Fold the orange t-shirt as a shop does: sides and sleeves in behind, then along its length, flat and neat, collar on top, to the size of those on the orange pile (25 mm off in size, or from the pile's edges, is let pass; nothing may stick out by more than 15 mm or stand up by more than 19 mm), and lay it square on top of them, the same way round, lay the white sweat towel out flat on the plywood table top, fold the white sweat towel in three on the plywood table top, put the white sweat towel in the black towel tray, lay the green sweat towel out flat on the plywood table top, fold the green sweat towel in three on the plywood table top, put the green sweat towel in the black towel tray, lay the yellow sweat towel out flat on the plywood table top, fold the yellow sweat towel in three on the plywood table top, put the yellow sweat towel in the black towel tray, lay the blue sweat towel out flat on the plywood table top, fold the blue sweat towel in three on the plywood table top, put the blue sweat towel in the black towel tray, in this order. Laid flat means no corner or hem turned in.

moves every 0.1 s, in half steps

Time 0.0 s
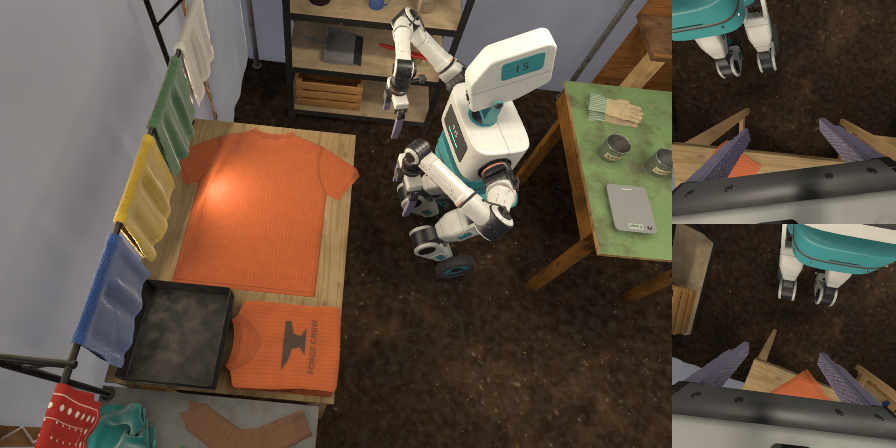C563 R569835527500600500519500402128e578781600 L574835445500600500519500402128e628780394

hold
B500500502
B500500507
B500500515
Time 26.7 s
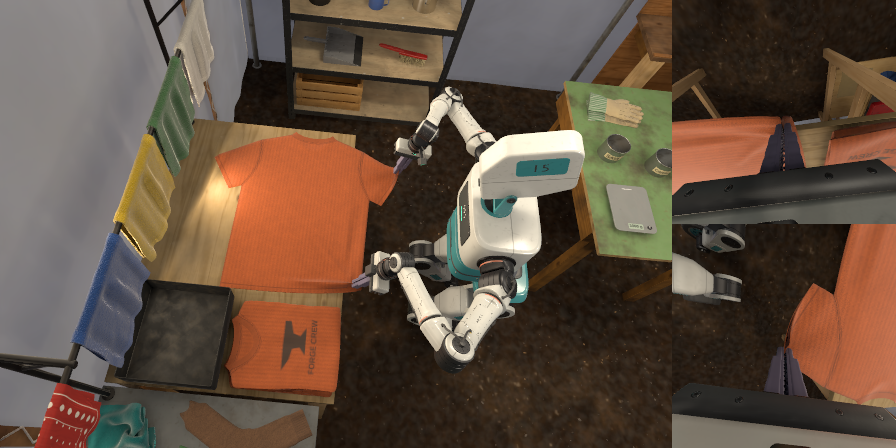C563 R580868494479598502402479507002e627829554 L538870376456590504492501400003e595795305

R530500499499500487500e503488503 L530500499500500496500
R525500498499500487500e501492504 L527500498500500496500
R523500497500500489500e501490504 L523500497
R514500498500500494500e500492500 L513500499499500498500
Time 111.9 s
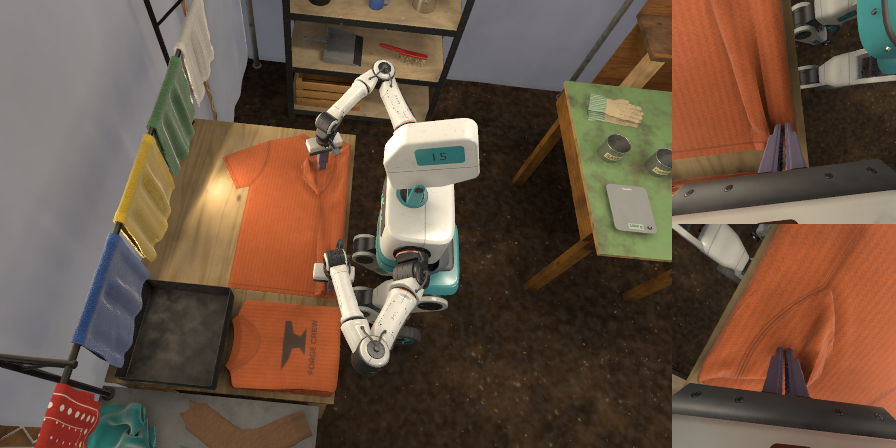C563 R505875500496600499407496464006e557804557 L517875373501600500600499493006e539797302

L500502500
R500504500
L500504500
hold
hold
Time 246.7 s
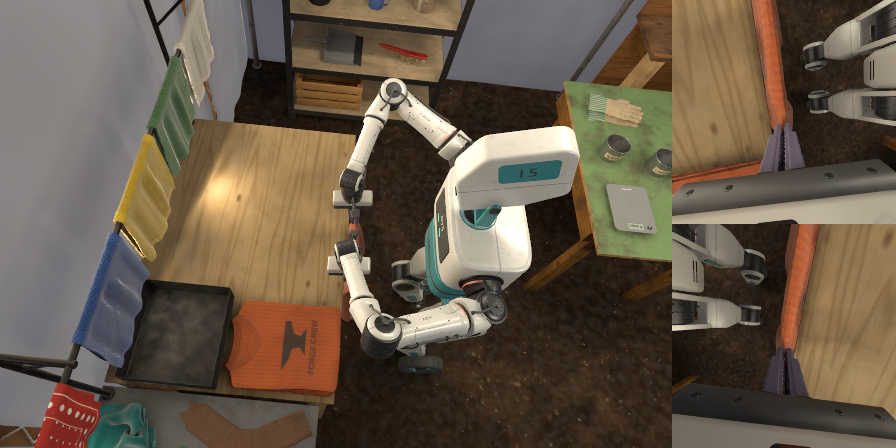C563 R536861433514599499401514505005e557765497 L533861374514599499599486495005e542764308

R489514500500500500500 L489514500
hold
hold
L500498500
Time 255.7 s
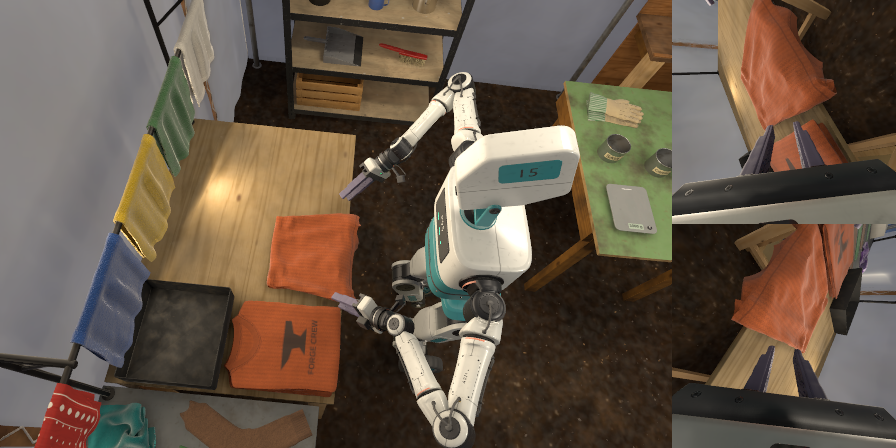C563 R527852453432563462445422470035e623787529 L521852357437562547551578464036e587786258

R510504504499496503500e521498498 L509504496503504503500e530524490
R510502504499496503500 L510504494e533522491
R512504502497496503500 L511504496503504503500e535524495
R512502504 L510504498503504503500e536524492
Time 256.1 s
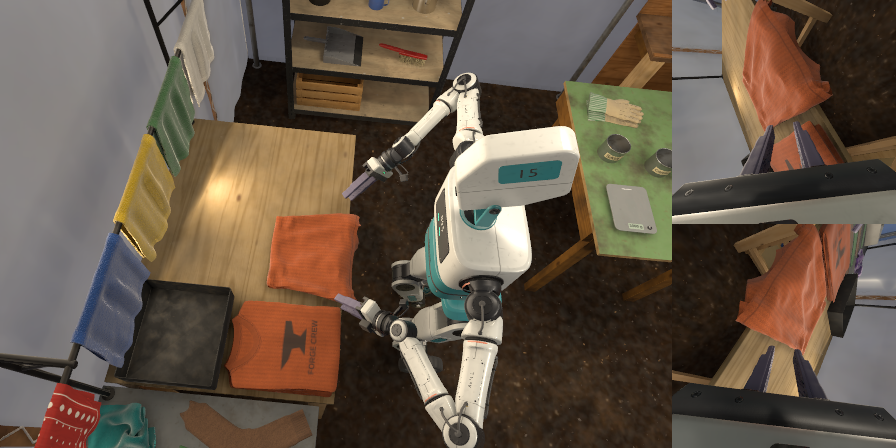C563 R529853454432560459447420470035e628787528 L523853356437560550549580465036e594791256

R512504504497498503500 L509506494503504503500e535520495
R512504502497496503500 L510504492501504504500e536516494
R510504503499496503500 L509504496501504504500e529516497
R508502503499496503500 L510504498503502503500e527514498
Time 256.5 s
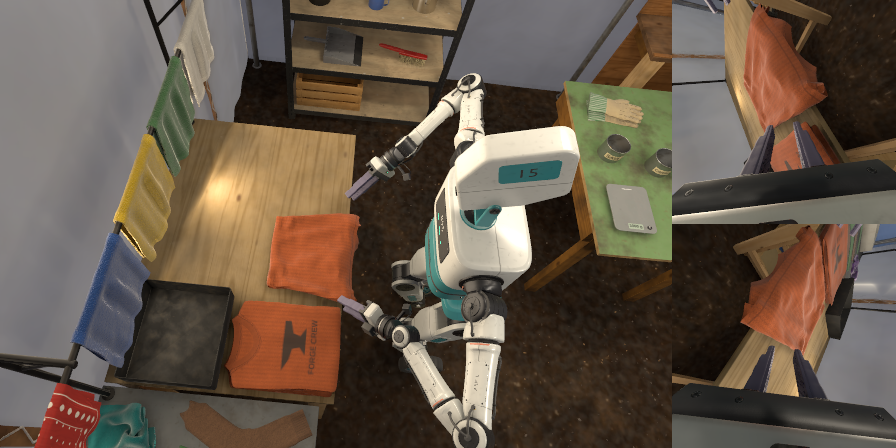C563 R531853454432558456450419470035e632786527 L525854355438558553546582464036e601795255

R508504503497498503500 L509502494503502503500e530512499
R510504503497498503500 L511504496501502504500e530514499
R510504503499496503500 L510504498501502504500e526516500
R510504503499496503500 L508502499503502503500e524512501
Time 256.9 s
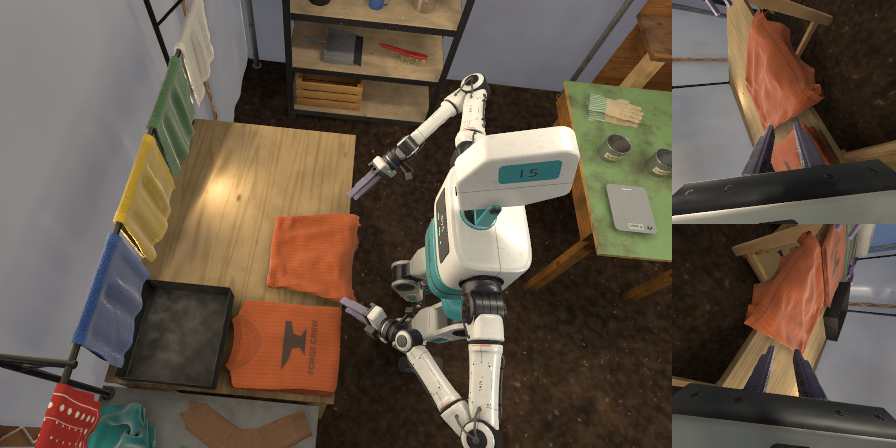C563 R533854455431556453453417470035e635786527 L527854354437555555543583465036e607798255

R509504501497498503500 L509502494503502503500e528506500
R510504503497498503500 L510504494501502504500e528506500
R510502503499496503500 L509506496501504504500e524508501
R510504503499496503500 L507504497e522506500
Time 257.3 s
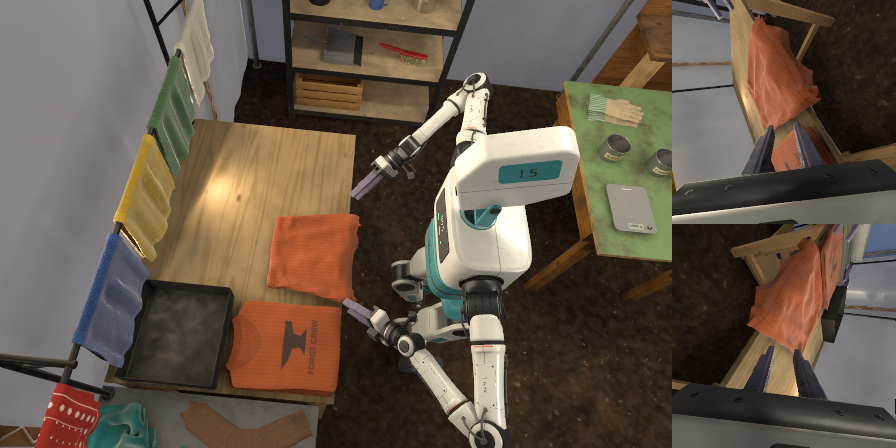C563 R535855455431554451455416470035e637784526 L529855353437553557540585465036e612799255

R510504503497498503500 L509504494503502501500e522502500
R517508504496494506500 L519508494506506504500e538502502
R527514504496490510500 L527514493508510510500e551504503
R534516504492488512500e498480501 L533516491509510511500e556504505
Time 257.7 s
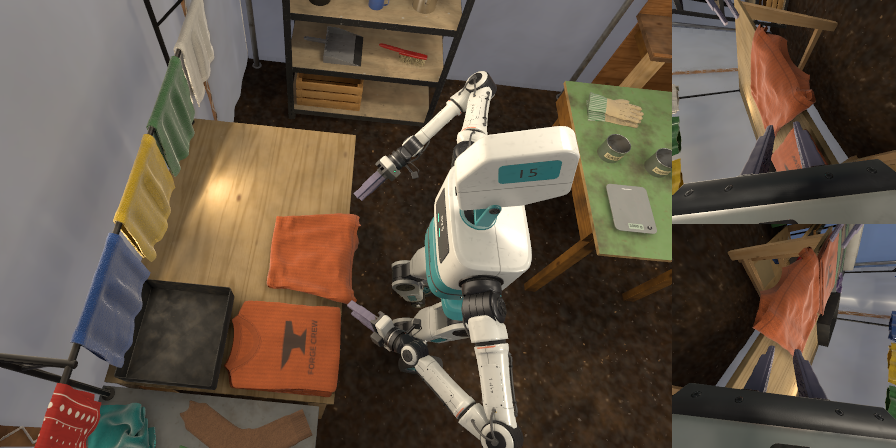C563 R540857456431548446462412471035e638782526 L534857352438547563534588467036e620800255

R538518502491488515500e488480503 L537520491510512513500
R537522500491488515500e481490506 L538522493510512513500
R536524498489492515500e474506506 L537526496512506513500
R533526497486498514500e465510510 L533528497514502514500
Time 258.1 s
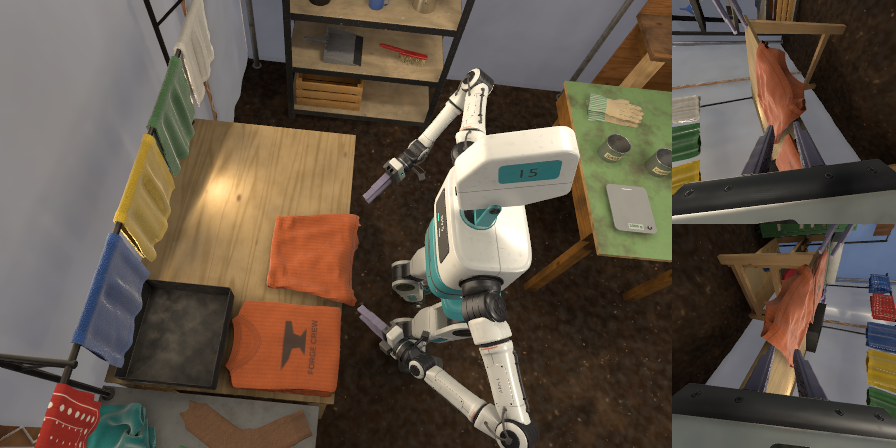C563 R548862456430535437474406476035e635780527 L542862350438535570523594473036e631802257

R529530497488500513500e451518511 L530530501515500511500
R525530498490500513500 L527530502513500510500e516524513
R523530499489500511500 L522530502513500510500e506522509
R522526500491500510500 L520528501510500509500e501522508
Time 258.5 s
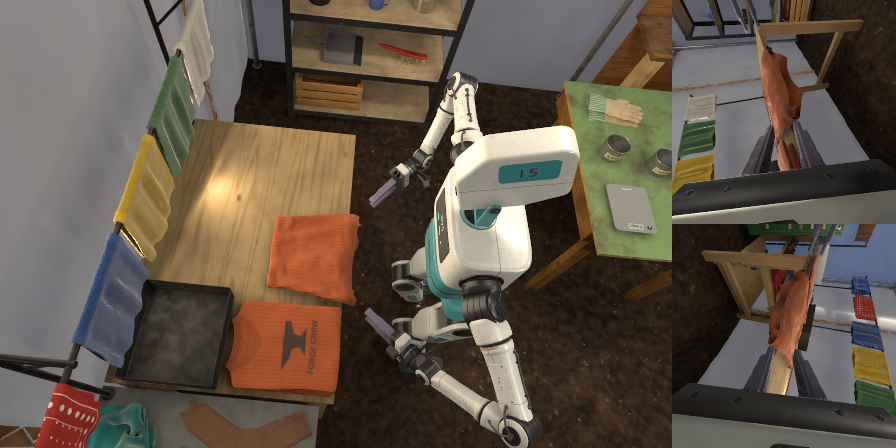C563 R554869456427523435483403484035e623785529 L547869350435522573515597483036e636808261

R513516499494500507500 L513516501
hold
L501500502500502500500
hold
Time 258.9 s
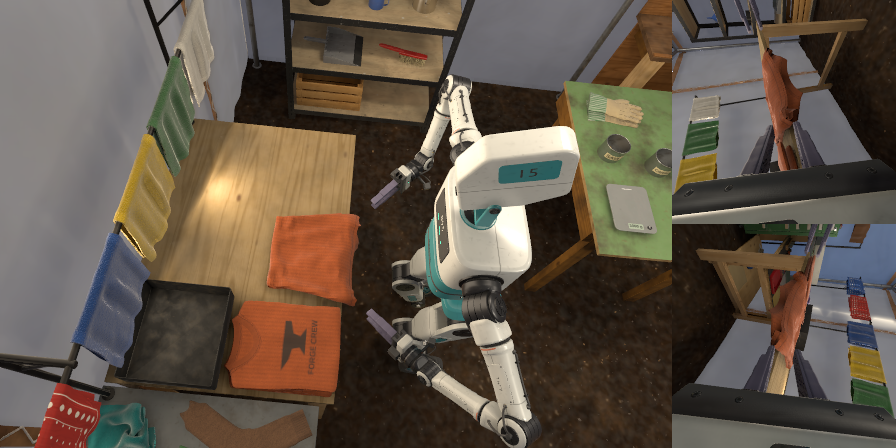C563 R555870456427521435485402486035e619788529 L549870351435521573513598484036e636810261

hold
hold
L500500500
L500502500
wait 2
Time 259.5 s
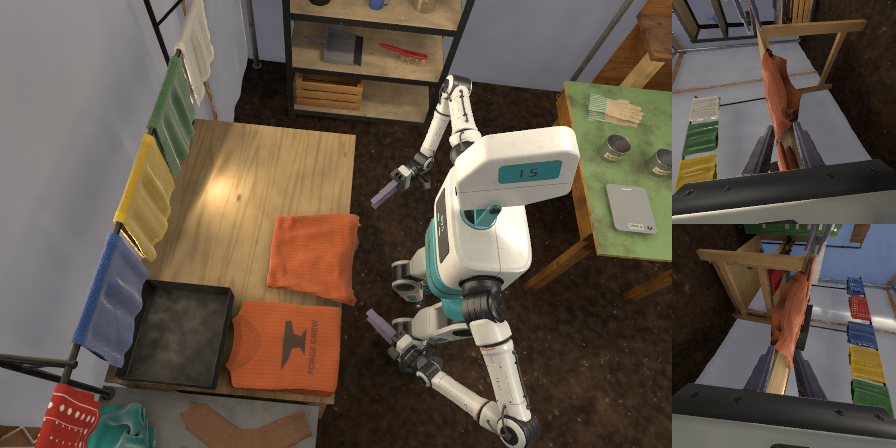C563 R555870456427521435485402486035e619788529 L549870351435521573513598484036e636810261

hold
R497508497498500501503 L496506501503500501503
R494514496497500503505 L491514506503498503506
R490520496497500503500e473526496 L489520509503498503500e488526507
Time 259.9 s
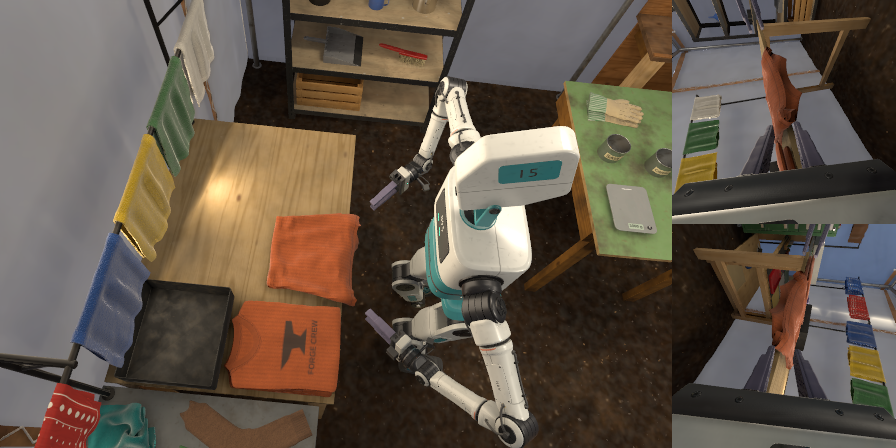C563 R554872456427519434486402487040e616790528 L547872351434519573512598486036e636812262

R489520494497500503508 L489520511505500502510
R487522490495500504500 L487520510506500504500
R483518490494500507503 L486520512506500504504e480532510
R482516488496502506500 L483518516504500505500e473528507
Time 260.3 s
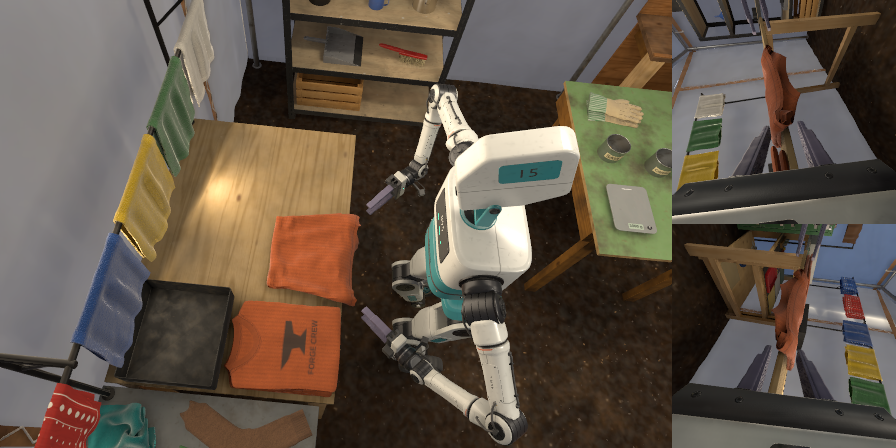C563 R551876454426513434490401491046e609797527 L544877354434513574509599490050e632819264

R481514486495502504500e482530492 L481514516504500505500e473528509
R481510486497500503500 L481510518503500503500e475524508
R481506484 L482506520503500501500e475520508
R478504483498500501500 L480506521503500501500e474516506
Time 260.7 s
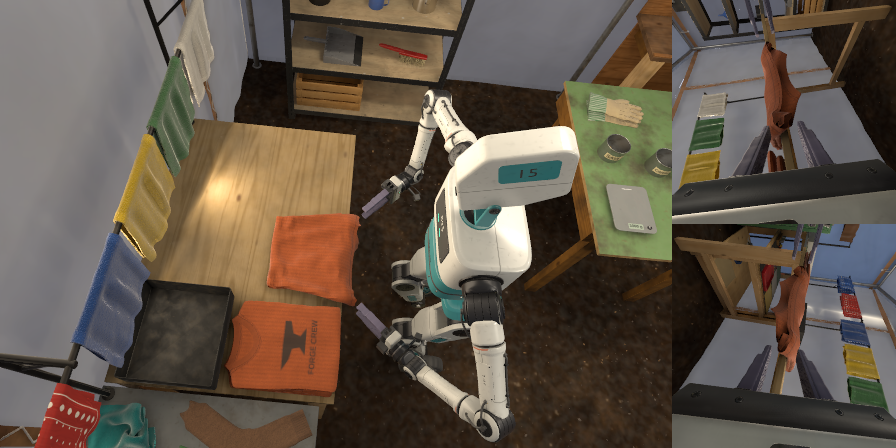C563 R546878450426510434492401493046e606802525 L540878358433510574507600493050e626824266

R479504480498500501500 L480504521e477516507
R480504482 L482504520e481516507
R480502482 L484502519e483514507
R482500483 L485500517500500500500e485512506
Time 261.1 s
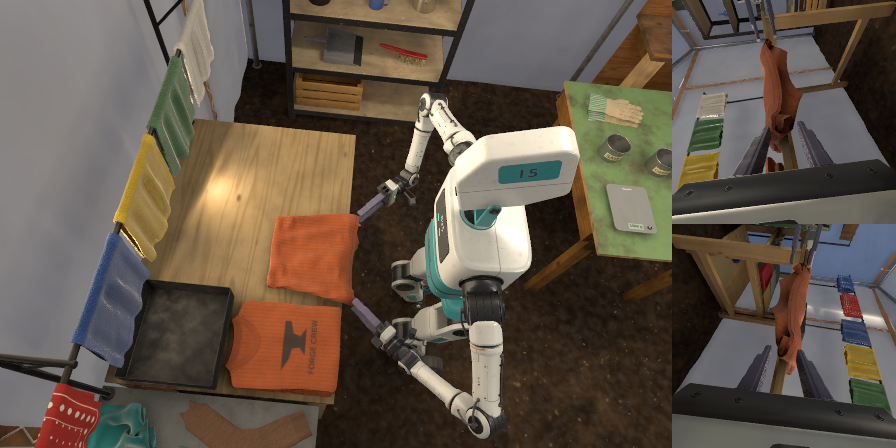C563 R542879446426510434493400494046e602805524 L536879363433509574506600494050e622828268

R485500484498500501500 L486500514e488510507
L493500509e493506505
R497500499
hold
hold
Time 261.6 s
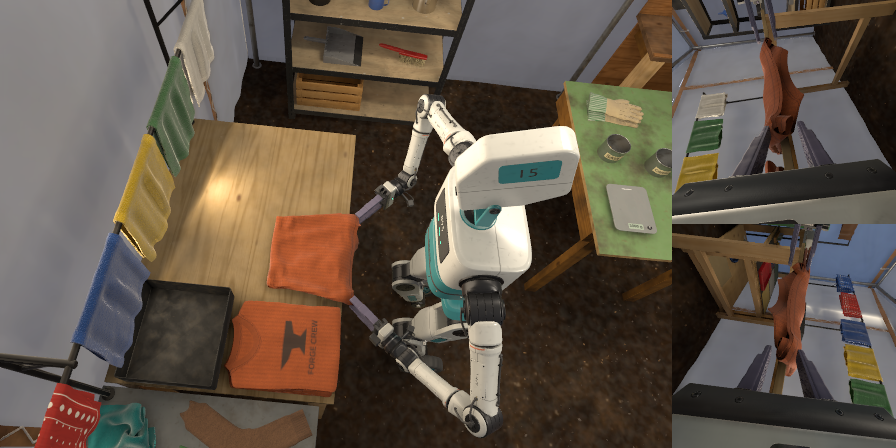C563 R540879445426509434493400495046e601806523 L535879364433509574506600494050e620829269

hold
R500498500500500500491 L500500500500500500490
R500498500500500500482 L500498500500500500480e492496497
R500496500 L500496500e490494496
R500496500500500500476 L500496500500500500478e492496497
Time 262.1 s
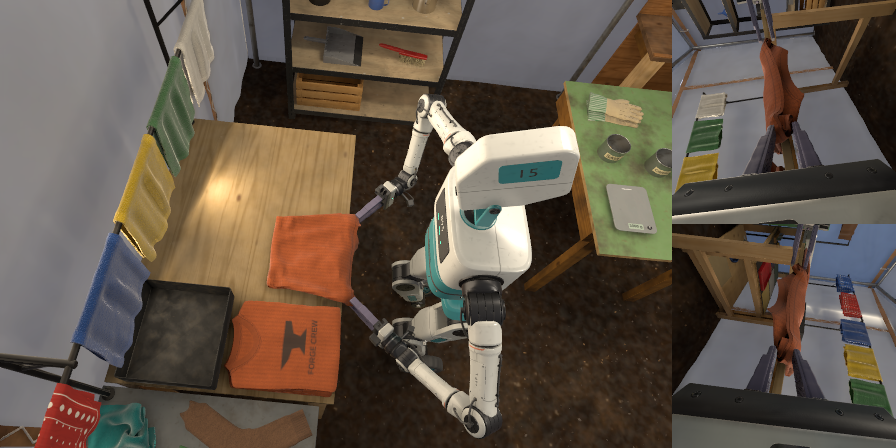C563 R540878445426509434493400495028e601806524 L535879364433509574506600494030e619828268

R500496500 L500496500e495498498
R500496500501500502491 L500496500500500500490
L500496500
R500498500500500500495 L500496500500500500495
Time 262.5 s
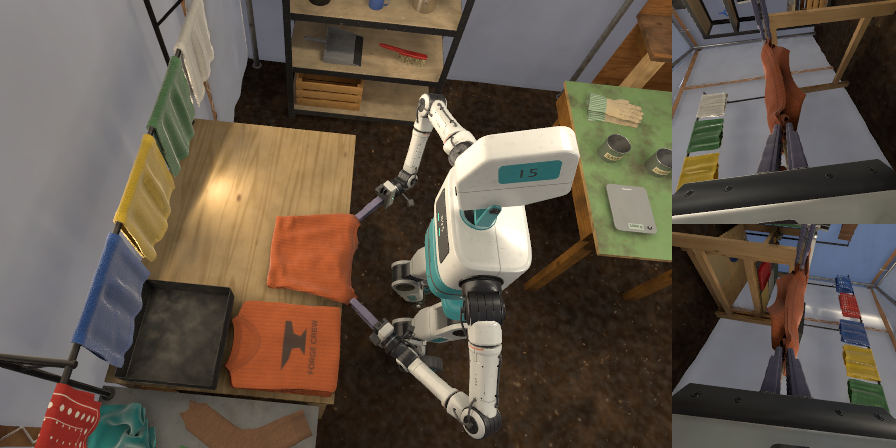C563 R540877445426508434494400494008e602806524 L535878364433509574506600494009e619828267

R500496500 L500496500500500500495
hold
R500498500
R500498500
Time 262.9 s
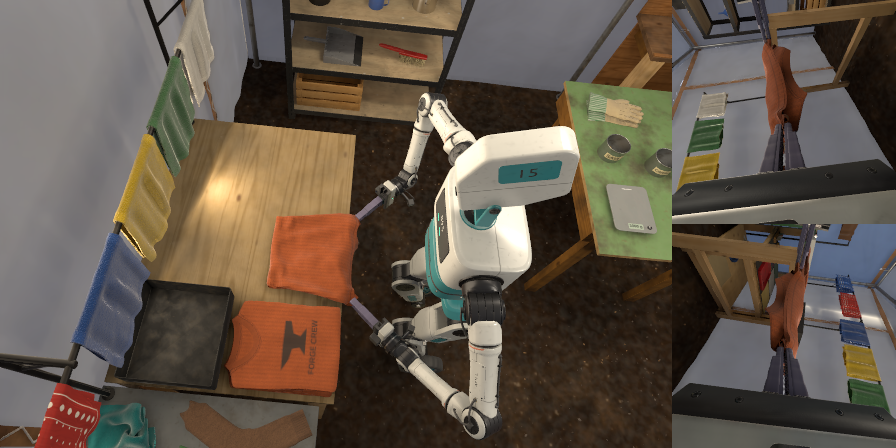C563 R540877445426509434493400494004e602805524 L535877364433509574506600494005e619828267

hold
hold
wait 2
R498494501503500497500 L498492501497500497500
R498488501508500493500 L498486501493500494500
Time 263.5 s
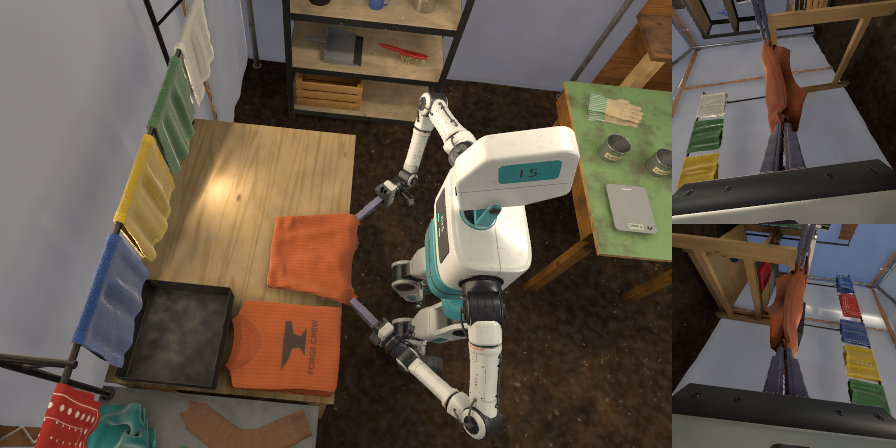C563 R540876445426510434492400493004e603804524 L535877364433510574507599493004e619827267

R498482501511500489500 L497480499490500491500
R496478500510500487500 L497478499487500490500
R496476500510500487500 L498474501487500488500
R496474500512500487500 L497472503487500488500
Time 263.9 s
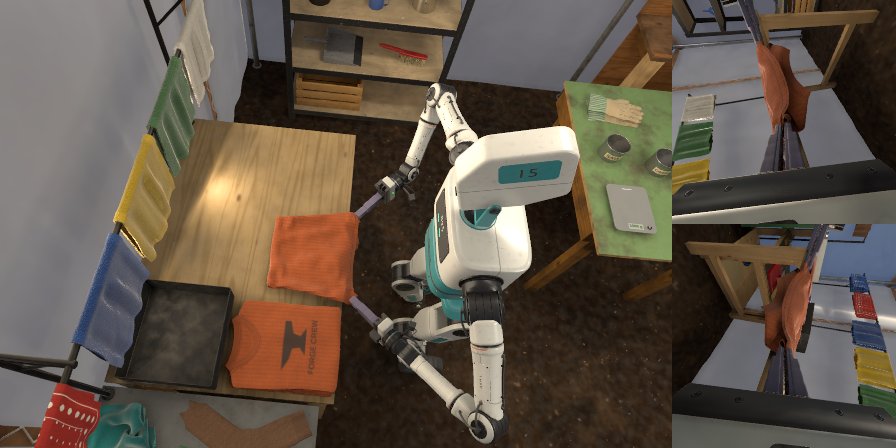C563 R539872445427522435483402486004e609796527 L534872364435522573515598484004e622823265

R497474499514500486500 L497472503486500486500
R496474501514500486500 L498474501486500486500
R496476501512500487500 L498476501487500488500
R496478500510498487500 L496478500487500490500
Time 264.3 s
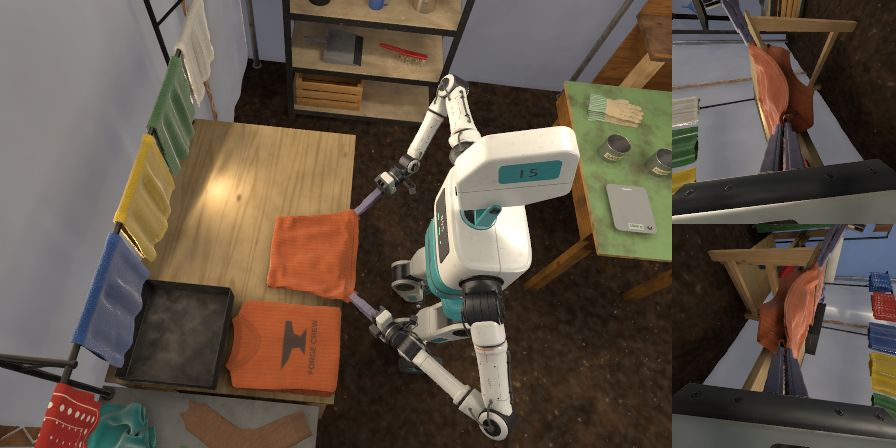C563 R539866445430536438473407476004e617788529 L534866365438535570524594474004e630826268

R497482499509500490500 L497480499490500491500
R500486500507500491500 L497484499491500493500
R500490500 L498490501494500496500
hold
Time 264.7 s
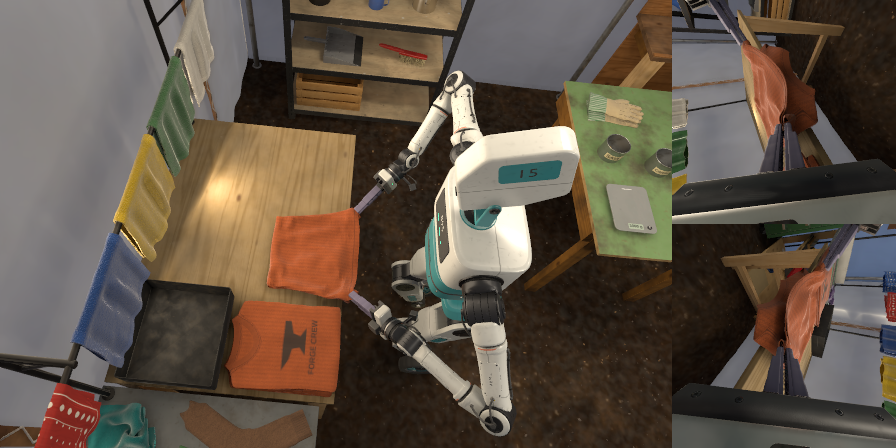C563 R539863445433544440467410471004e621785529 L533863365440543567529590468004e631829270

R499500498500500500500 L500500500
hold
R500500500
hold
